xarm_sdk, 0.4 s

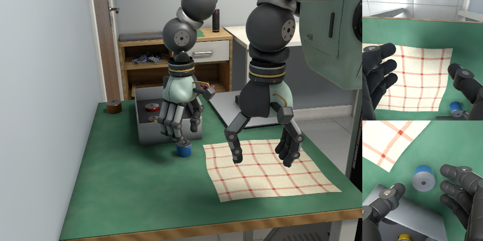R 513 118 68, -1 0 -100, 74 67 -1, 46, tips 0 -33 145, 23 31 146, 0 31 146, -23 31 146. L 394 339 113, 1 -2 -100, 100 -3 1, 69, tips 0 44 145, 23 -43 147, 0 -43 147, -23 -43 147. Base. Camera 592 906 449, -8 -91 -41, -99 11 -4
right.set_servo_cartesian([513.0, 118.0, 67.8, -179.4, -0.5, 132.0])
right.set_gripper_position(313)
right.move_thumb(0.0, -33.0, 145.1)
right.move_index(23.0, 31.2, 146.4)
right.move_middle(0.0, 31.1, 146.5)
right.move_ring(-23.0, 31.1, 146.5)
left.set_servo_cartesian([394.4, 338.9, 113.5, 179.4, 0.9, 88.1])
left.set_gripper_position(464)
left.move_thumb(0.0, 44.0, 144.9)
left.move_index(23.0, -42.7, 146.8)
left.move_middle(0.0, -42.6, 146.6)
left.move_ring(-23.0, -42.6, 146.7)
base.move(0.0, 0.0, 0.0)

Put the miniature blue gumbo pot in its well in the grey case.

right.set_servo_cartesian([513.7, 117.7, 64.6, -179.8, -0.5, 132.0])
right.set_gripper_position(315)
right.move_thumb(0.0, -32.9, 145.2)
right.move_index(23.0, 31.0, 146.5)
right.move_middle(0.0, 31.4, 146.5)
right.move_ring(-23.0, 31.4, 146.5)
left.set_servo_cartesian([393.6, 341.3, 112.4, 179.7, 0.5, 87.6])
left.set_gripper_position(468)
left.move_thumb(0.0, 43.9, 144.8)
left.move_index(23.0, -43.1, 146.8)
left.move_middle(0.0, -42.2, 146.4)
left.move_ring(-23.0, -43.0, 146.7)
